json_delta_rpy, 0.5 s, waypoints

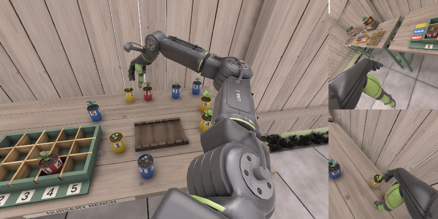R 508 -544 966, 9 18 -98, 91 -41 1, 67, tips 15 6 124, 24 88 126, 6 88 125, -10 40 66, -22 39 60. L 451 327 1038, 1 -1 -100, -100 -9 -1, 96, tips 15 12 123, 21 -106 124, 4 -106 125, -13 -107 122, -28 -104 102. Base. Head -59 38. Camera 66 -75 1286, 41 -68 -61, -85 -52 0

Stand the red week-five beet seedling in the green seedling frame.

{"right": {"position": {"x": 4.2, "y": -87.4, "z": -11.4}, "rotation": {"roll": 0.0, "pitch": -0.2, "yaw": -3.1}, "thumb": {"thumb_x": 0.1, "thumb_y": -0.3, "thumb_z": 0.0}, "index": {"index_x": 0.0, "index_y": 0.2, "index_z": 0.0}, "middle": {"middle_x": 0.0, "middle_y": 0.2, "middle_z": 0.0}, "ring": {"ring_x": 0.2, "ring_y": 0.1, "ring_z": 0.4}, "little": {"little_x": 1.1, "little_y": 0.0, "little_z": 0.0}}, "left": {"position": {"x": 0.1, "y": -0.2, "z": -0.1}, "rotation": {"roll": -0.1, "pitch": 0.0, "yaw": 0.0}}, "base": {"forward": 0.1, "left": 0.1, "turn_left": 0.0}}
